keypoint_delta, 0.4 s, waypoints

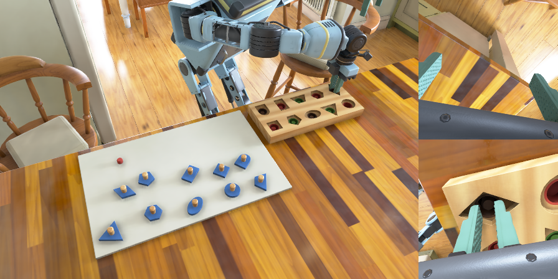R 481 804 993, 0 100 0, 37 0 -93, 17. L 630 607 1238, 0 100 0, 73 0 69, 110. Base. Camera 853, 0 74 67, 100 0 0

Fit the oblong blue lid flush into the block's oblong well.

R446471462494501514506500484 L500500500
